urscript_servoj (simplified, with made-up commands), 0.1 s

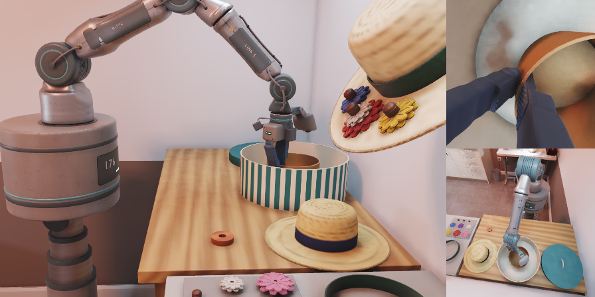R joints -4 56 81 0 43 34, 675 41 82, 0 0 -100, 51 86 0, 3. Torso joints 218. Base. Camera 734 -1193 467, -17 95 -25, 98 18 1
servoj([-0.0632, 0.9745, 1.4161, -0.0012, 0.7466, 0.5950])
rq_move(247)
set_torso([0.218])
set_base([0.000, 0.000, 0.0000])

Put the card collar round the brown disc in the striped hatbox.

servoj([-0.0632, 0.9756, 1.4146, -0.0012, 0.7480, 0.5950])
rq_move(207)
set_base([0.000, 0.000, 0.0001])
